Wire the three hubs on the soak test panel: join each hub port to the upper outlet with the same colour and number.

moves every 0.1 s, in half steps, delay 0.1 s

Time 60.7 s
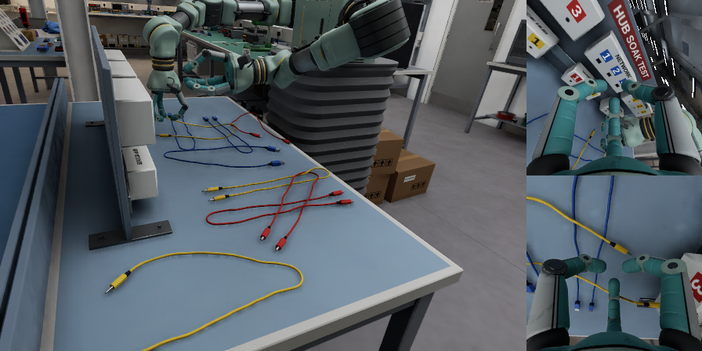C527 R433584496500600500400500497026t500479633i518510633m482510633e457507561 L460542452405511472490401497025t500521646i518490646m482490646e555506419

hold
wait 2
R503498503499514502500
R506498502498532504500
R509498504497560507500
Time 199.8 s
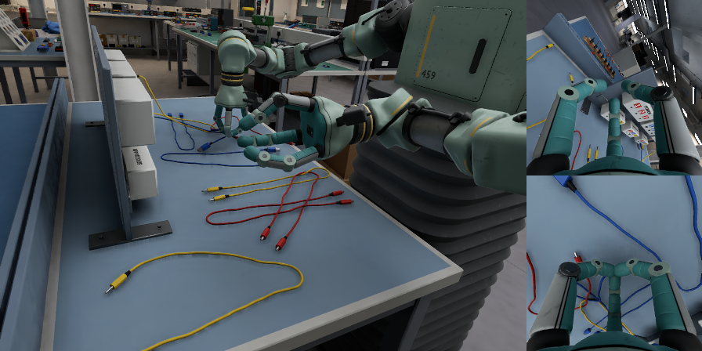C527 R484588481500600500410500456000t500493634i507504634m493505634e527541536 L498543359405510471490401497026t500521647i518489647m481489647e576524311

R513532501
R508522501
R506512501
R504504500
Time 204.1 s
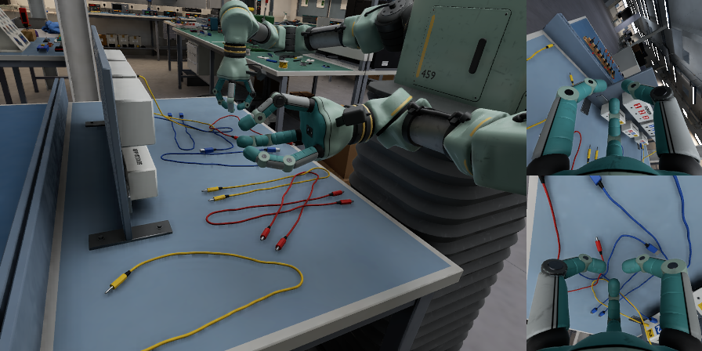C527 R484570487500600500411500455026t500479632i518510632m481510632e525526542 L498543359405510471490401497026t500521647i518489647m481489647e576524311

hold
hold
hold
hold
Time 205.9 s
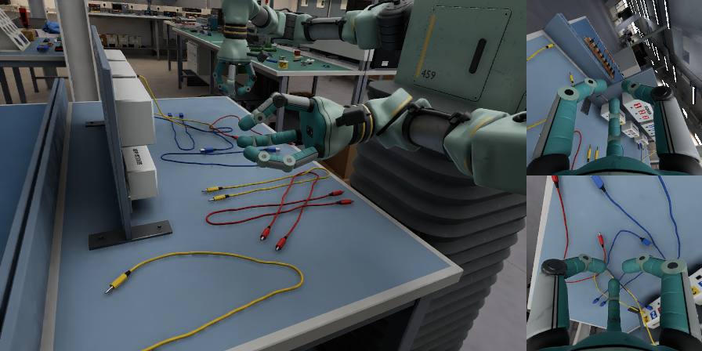C527 R484559487500600500411500455026t500479632i518510632m481510632e524517543 L498543359405510471490401497026t500521647i518489647m481489647e576524311

B496479500
B495470500
B493462500
B492455501
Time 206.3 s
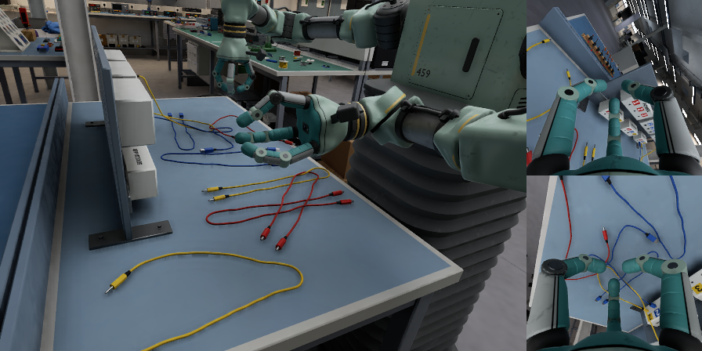C527 R483558493500600500411500455026t500479632i518510632m481510632e522517550 L496543365405510472490401497026t500521647i518489647m481489647e574524318

B490449501
B489443501
B488439500
B488436500
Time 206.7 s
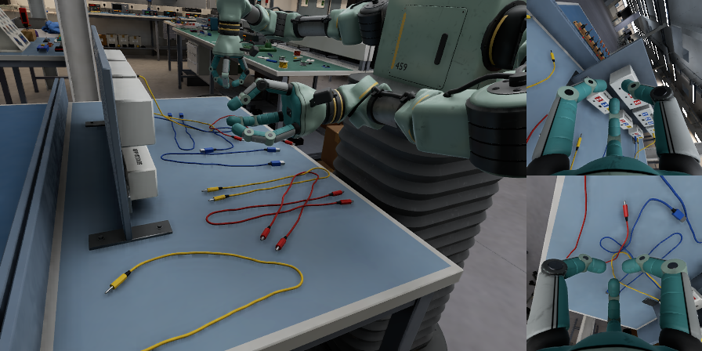C527 R477559513500600500411500455026t500479632i518510632m481510632e517517569 L491543385405510471490401497026t500521647i518489647m481489647e570524338

B488434500
B488432501
B488433501
B488435500
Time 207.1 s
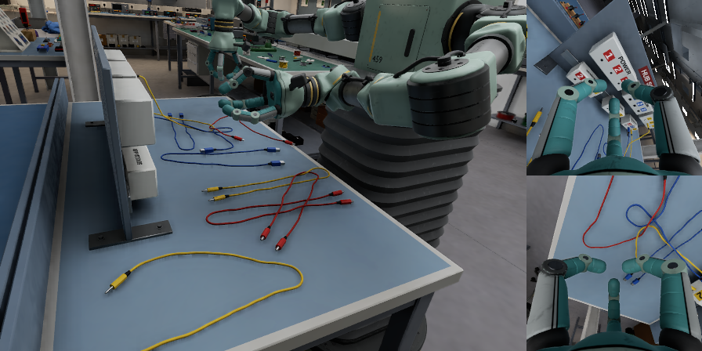C527 R471559539500600500411500455026t500479632i518510632m481510632e510517595 L485543412405510471490401497026t500521647i518489647m481489647e563524364

B488438500
B489441500
B490447501
B492453500
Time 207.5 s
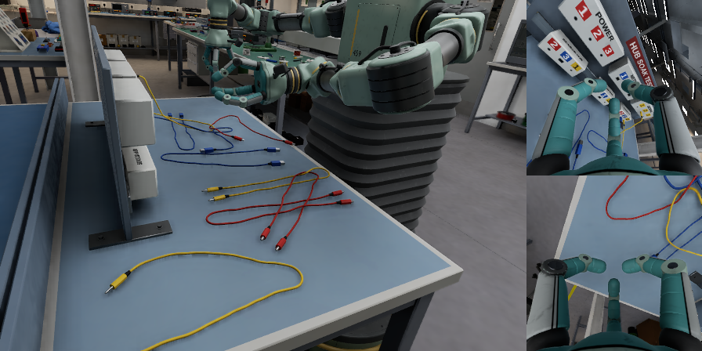C527 R464559564500600499411500455026t500479632i518510632m481510632e504517620 L479543437405510471490401497026t500521647i518489647m481489647e557524388

B493461500
B494468500
B495477501
B497485501
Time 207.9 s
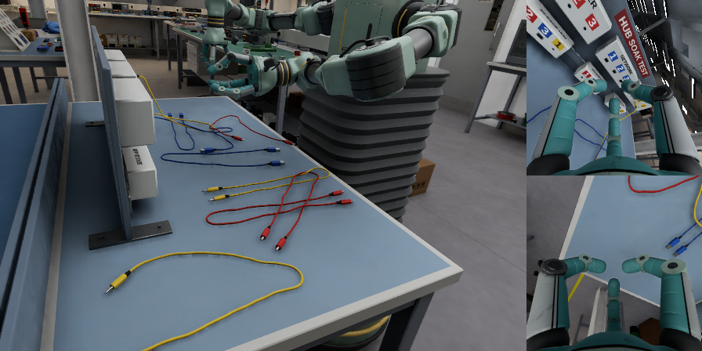C527 R460559581500600499411500455026t500479632i518510632m481510632e500517636 L474543453405510471490401497026t500521647i518489647m481489647e553523405

hold
hold
hold
hold
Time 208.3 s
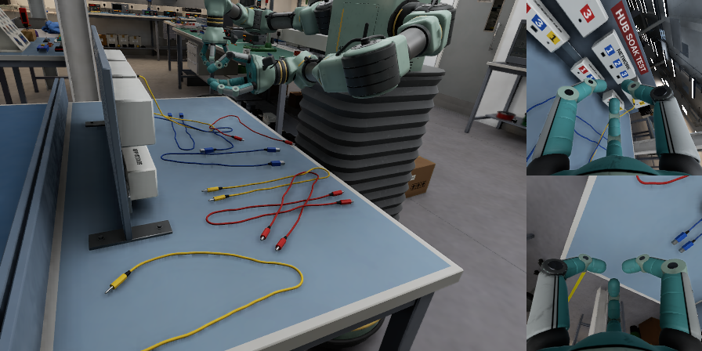C527 R459559584500600500411500454026t500479632i518510632m481510632e498517640 L474543457405510471490401497026t500521647i518489647m481489647e553523408

hold
hold
hold
hold
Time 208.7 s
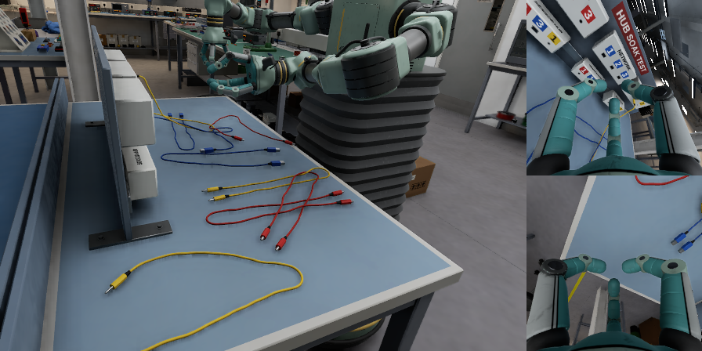C527 R459559584500600500411500455026t500479632i518510632m481510632e499517640 L474543456405510471490401497026t500521647i518489647m481489647e552524409

hold
R504496495500498500500t500502500m501500500 L504498495
R505496489500488500500t500506500i496498500m504498500 L510498482
R505498478500474500500 L518496464
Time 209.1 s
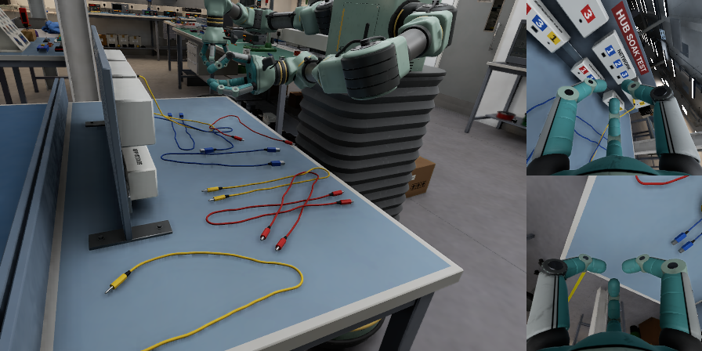C527 R459559584500600500411500454026t500479632i518510632m481510632e499517640 L474543456405510471490401497026t500521647i518489647m481489647e552524409

R507498457500450500500t500504500i496498500m504498500 L533496429
R509496439500428500500t500504500i496498500m504498500 L545498400
R512496422500412500500i496498500m504498500 L554498380e612450426
R513496414501402503500t500504500i496497500m504498500 L556498380e615446434
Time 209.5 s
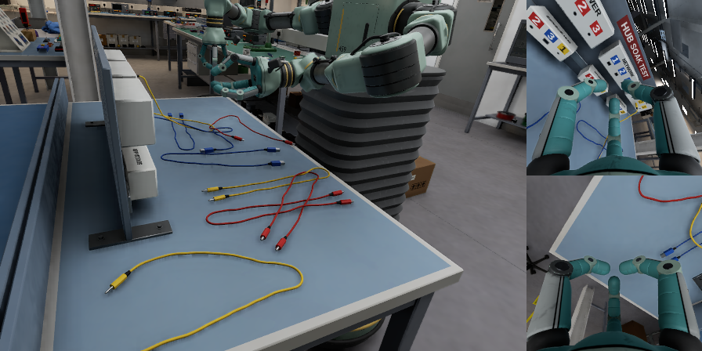C527 R460559578500600499425500433015t500485632i514508633m486508633e495517636 L478542446405510471490401497026t500521647i518489647m481489647e562520401

R512498412501398503500t500504500i496497500m504498500 L550498395500502500500
R511498413499398502500t500501499i498499498m502499498 L541498415
R510496415500398500500t500504497i494497496m506497496 L528498440
R510496415500398500500t500501499i498499499m502499499 L519496460
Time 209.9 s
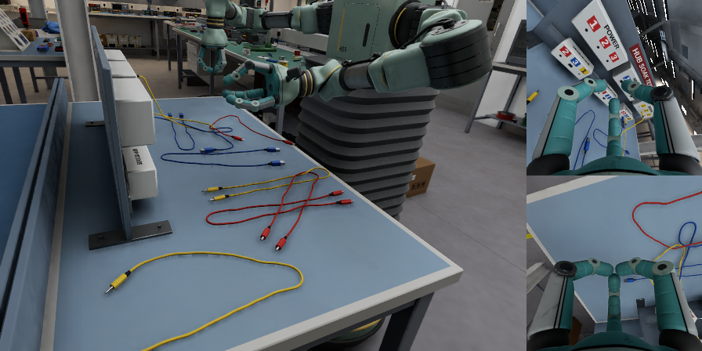C527 R462559562499600500477500403005t500490632i509505632m490506632e488516626 L487543427405510472490401497026t500521647i518489647m481489647e582512391

R510498415500396500500t500503499i495497498m505497498
R510498415500398500500t500505497i493496495m507496495
R511498413500398500500t500498502i501501502m498501502 L503498499
R511498413500398500500t500499502m499501502 L502498501
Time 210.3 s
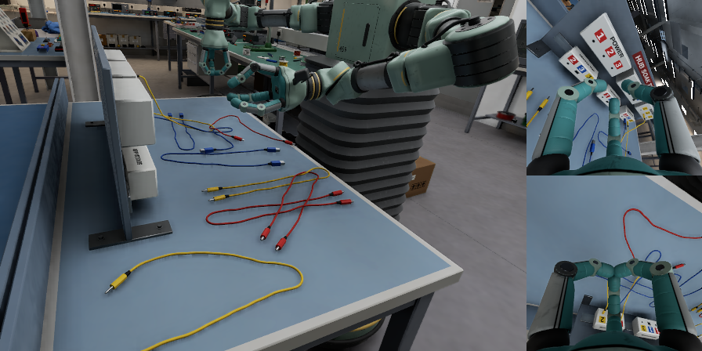C527 R463559547500600500538500408000t500492631i507503631m493504631e481514614 L489543422405510472490401497026t500521647i518489647m481489647e588511389

R511498413500398500500
R510496415500398500500
R510496415500398500500
R510496415500396500500
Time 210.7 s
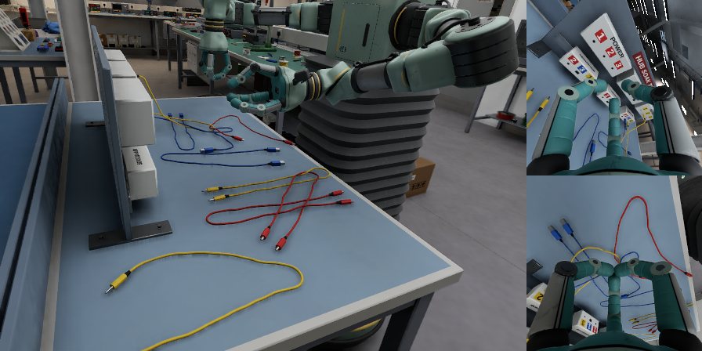C527 R465559532500600500585500448003t500491633i508505633m492505633e476510600 L489543422405510472490401497026t500521647i518489647m481489647e588511389

R512498416500396500500
R512498416497396501500
R510498415497398501500
R510498415498398499500
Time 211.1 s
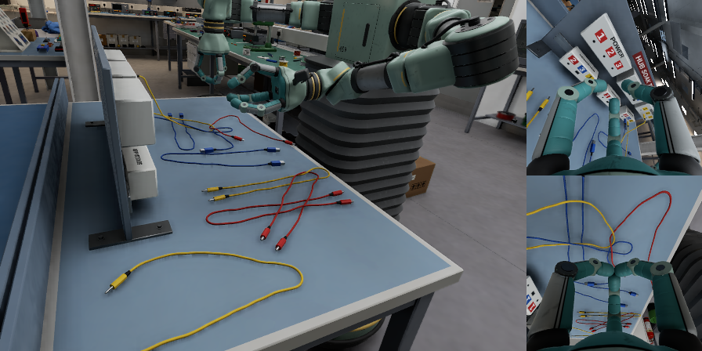C527 R466559516500600501600500508003t500491633i508505633m492505633e473506586 L489543422405510472490401497026t500521647i518489647m481489647e588511389

R510496415500398500500
R510496415500398500500
R510496415499398502500
R512498416500398500500
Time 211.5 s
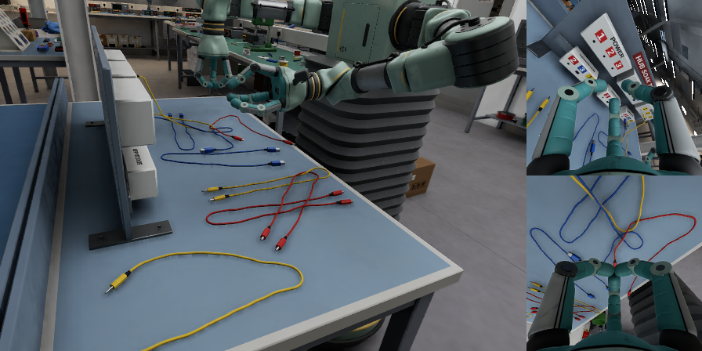C527 R468559501500600501576499565003t500491633i508505633m492505633e473501571 L489543422405510472490401497026t500521647i518489647m481489647e588511389

R511498418500396500500
R511498418500396500500
R510502421497396501500e520494417
R509512428498400499500e522508424
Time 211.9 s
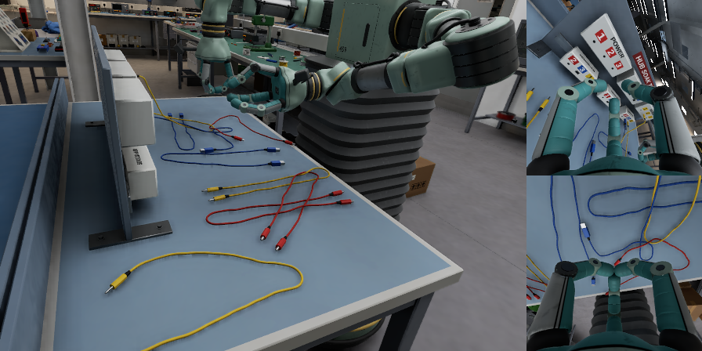C527 R470559486500600501523499597003t500491633i508505633m492505633e475497556 L489543422405510472490401497026t500521647i518489647m481489647e588511389

R508532436498414499500e521524431
R506556446500432500500e521536435
R505580463499458502500
R503592482
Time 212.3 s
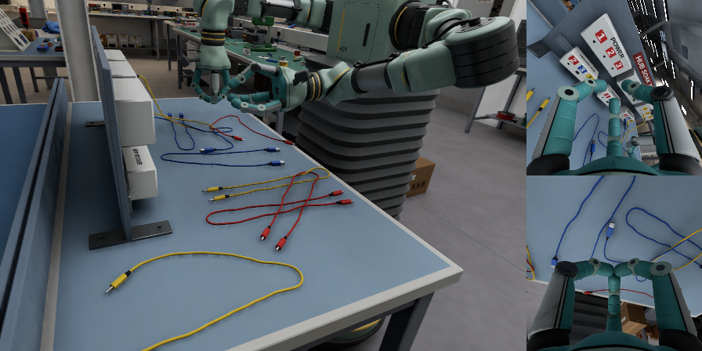C527 R471564473500600501470499595003t500491633i508505633m492505633e479499543 L489543422405510472490401497026t500521647i518489647m481489647e588511389

R503588497
R501574503
R501548503
R501530503
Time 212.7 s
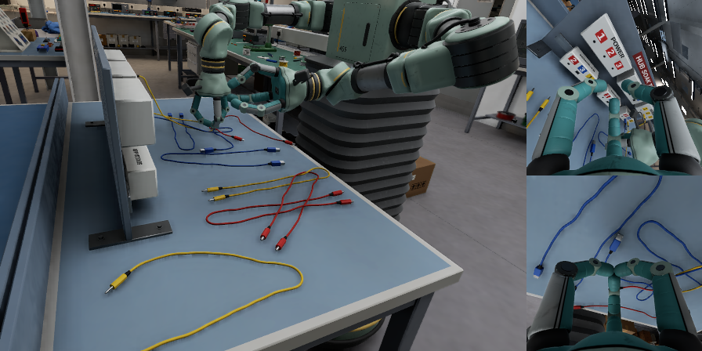C527 R471580470500600501462499592003t500491633i508505633m492505633e480509540 L489543422405510472490401497026t500521647i518489647m481489647e588511389

R503512503
R503504503
hold
hold
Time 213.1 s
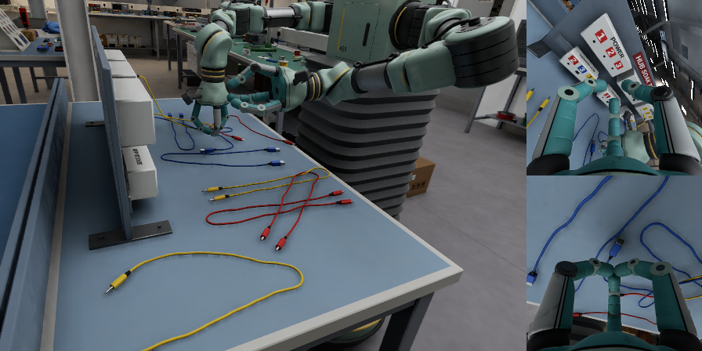C527 R471584470499600500462499592003t500491633i508505633m492505633e480512540 L489543422405510472490401497026t500521647i518489647m481489647e588511389

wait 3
R499498506 L499496506
L499496508
R499498506
hold
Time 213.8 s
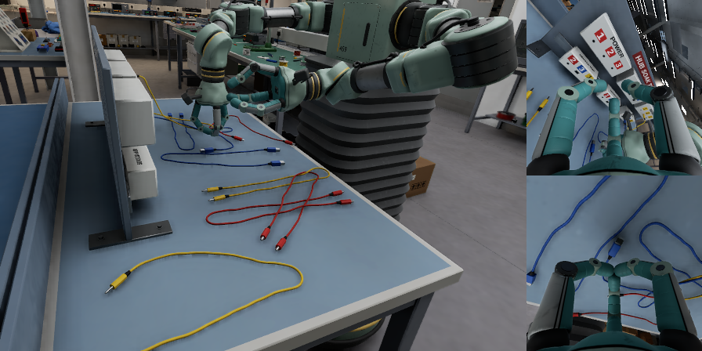C527 R471584471499600500462499592003t500491633i508505633m492505633e480512540 L489543422405510472490401497026t500521647i518489647m481489647e587511389

hold
hold
Rt500494500i505503500m495503500
Rt500488500i510506500m490506500
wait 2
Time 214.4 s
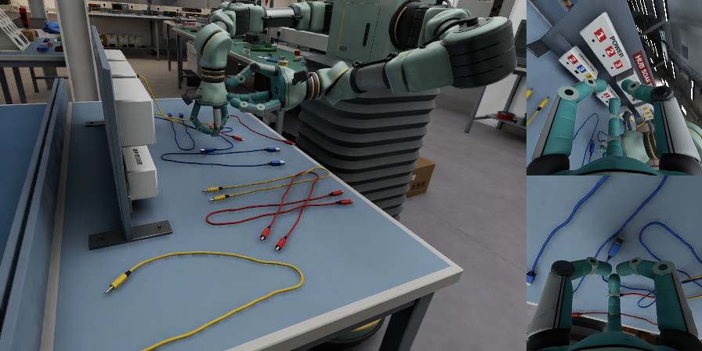C527 R471584471499600500462499592012t500485633i512507632m488507633e480512540 L489543422405510472490401497026t500521647i518489647m481489647e587511389

hold
hold
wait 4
R499498502
R490502498
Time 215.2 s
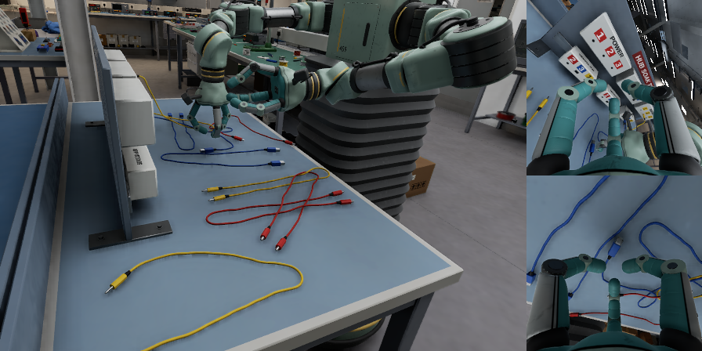C527 R471584471499600500462499592026t500479633i518511633m482511633e480512540 L489543422405510472490401497026t500521647i518489647m481489647e587511389

R478510491500498500500
R460520481500496500500
R447528471500494500500
R438532467498494499500
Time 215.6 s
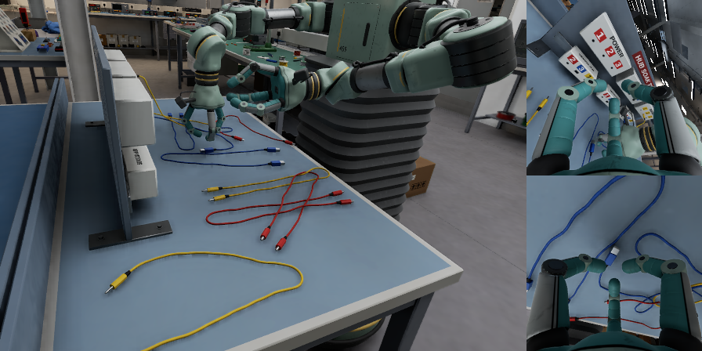C527 R466587468500600501461499592026t500479633i518511633m482511633e482513537 L489543422405510472490401497026t500521647i518489647m481489647e587511389

R444536469498494499500
R462536482
R482532490
R499524491
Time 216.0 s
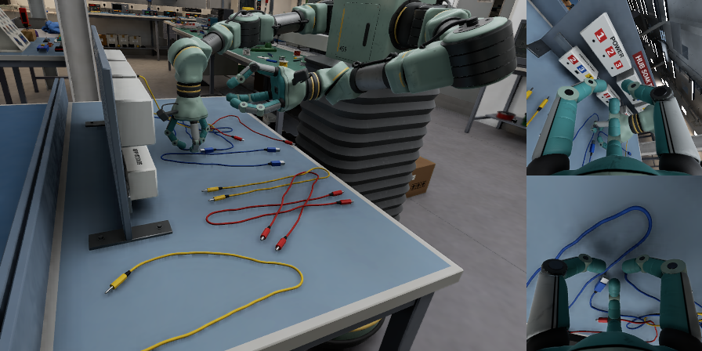C527 R457593463501600500458500591026t500479633i518511633m482511633e489518525 L489543422405510472490401497026t500521647i518489647m481489647e587511389

R512514483
R517506475
R523502473
R524502480503500499500e574512429
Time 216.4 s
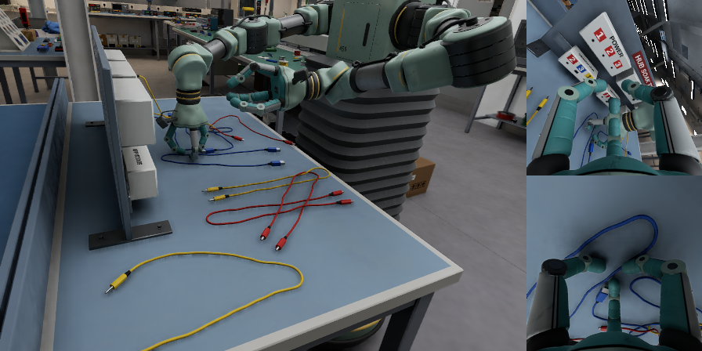C527 R458596459500600500458500591026t500479633i517511632m482511633e495521518 L489542422405510472490401497026t500521647i518489647m481489647e587511389

R521498487500500500500i502499501e563514440
R514494493e546510459
R510494498i503499503
hold
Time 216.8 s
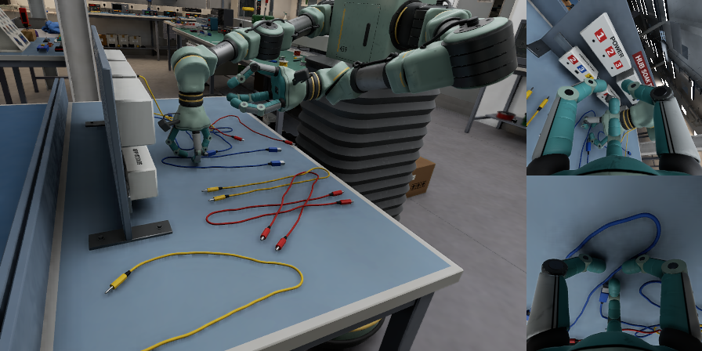C527 R460596455500600500458500591026t500479633i518510632m482511633e506523508 L489543422405510472490401497026t500521647i518489647m481489647e587511389

hold
hold
hold
hold
R505498504498500504500e468488530
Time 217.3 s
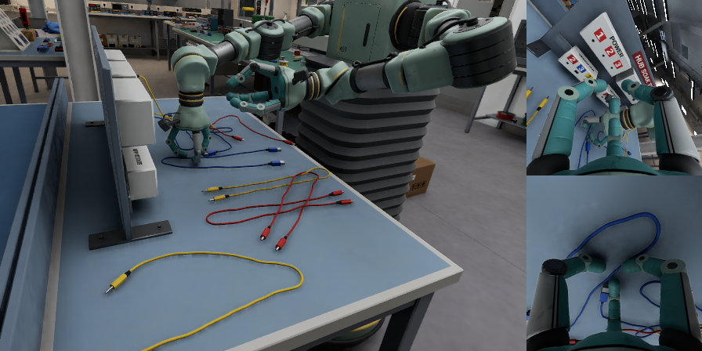C527 R460596455500600500458500591026t500479633i518510632m482511633e506523508 L489543422405510472490401497026t500521647i518489647m481489647e587511389

R511498505496500505500
R522490505491500507500i503500502
R528480506488500508500
R530466515491500507500
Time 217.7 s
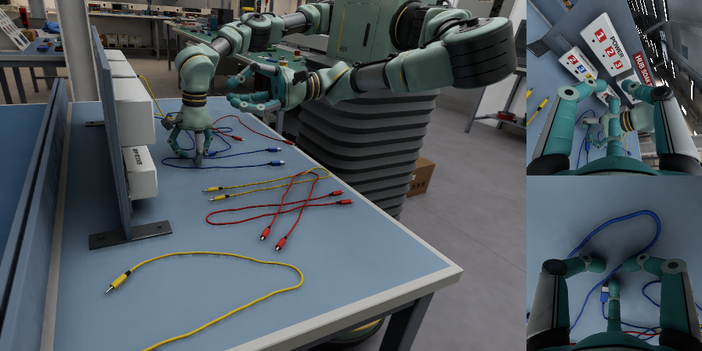C527 R461596455497600497458501591027t500479633i520510634m482511633e497519515 L489543422405510472490401497026t500521647i518489647m481489647e587511389

R528452532497500503500i499500499
R531450555503500497500i498500499
R534456573506500492500i498500499
R532466577508500491500
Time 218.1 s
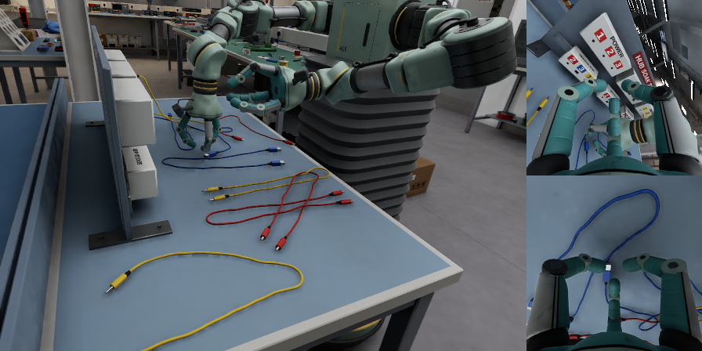C527 R466588460495600495458502591027t500479633i519510633m482511633e487510527 L489543422405510472490401497026t500521647i518489647m481489647e587511389

R527474568508500492500i499500499
R522480551507500494500
R515486535
R511490520
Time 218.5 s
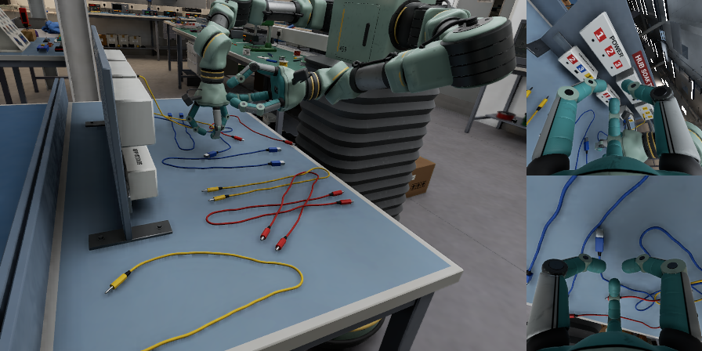C527 R471584471499600499458500591026t500479633i518510633m482511633e481504538 L488543422405510472490401497026t500521647i518489647m481489647e587511389

R504494511501500498500
hold
R501498503
hold
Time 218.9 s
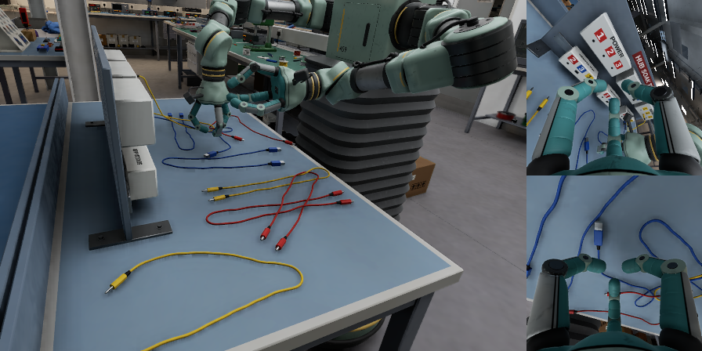C527 R471584473500600500458500591026t500479633i518510632m482511633e480503540 L489543422405510472490401497026t500521647i518489647m481489647e587511389

hold
R506506496500486500500
R511516490500470500500
R518534479500442500500
R521546472500428500500
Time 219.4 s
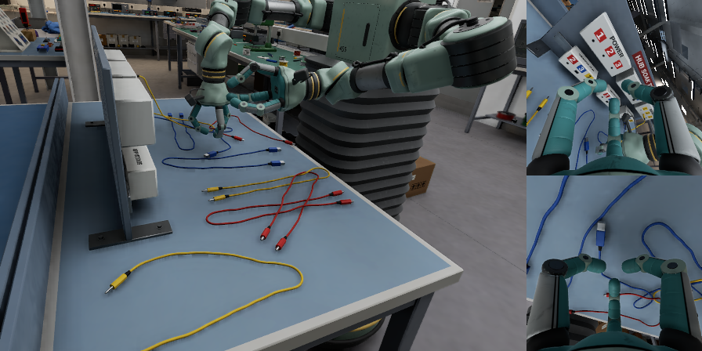C527 R472585472500600500451500587026t500479633i518510632m482511633e481504538 L489543422405510472490401497026t500521647i518489647m481489647e587511389

R517550477500440500500
R510542487
R498530490497490501500
R490520489
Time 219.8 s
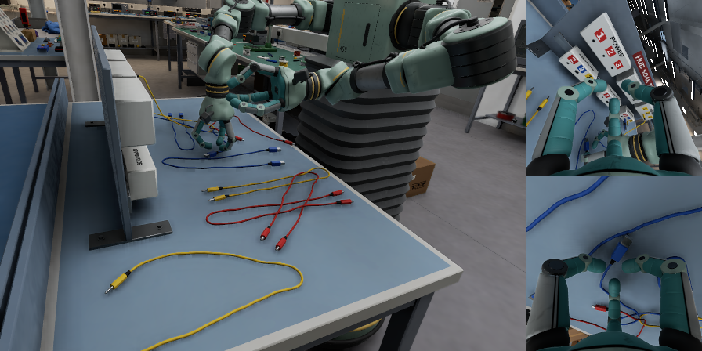C527 R475593467500600501425500566026t500479633i518510632m482511633e484509533 L489543422405510472490401497026t500521647i518489647m481489647e587511389

R484510482
R482502477
R482498477
R484496482
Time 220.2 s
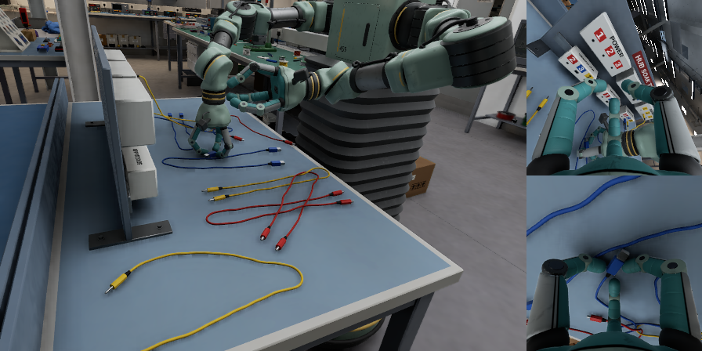C527 R472596464500600500424500565026t500479633i518510632m482511633e486512529 L489543422405510472490401497026t500521647i518489647m481489647e587511389

R490496489
R493496495
hold
hold
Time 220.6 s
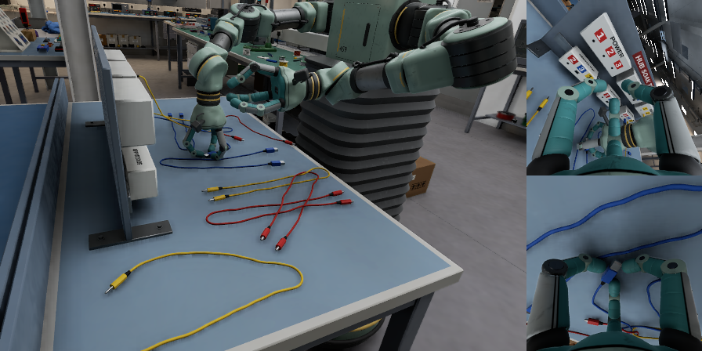C527 R470596461500600500424500565026t500479633i518510632m482511633e488514525 L489543422405510472490401497026t500521647i518489647m481489647e587511389

hold
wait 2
R501498503t500505500i496498500m504497500
R501500503
Rt500505500i496498500m504497500
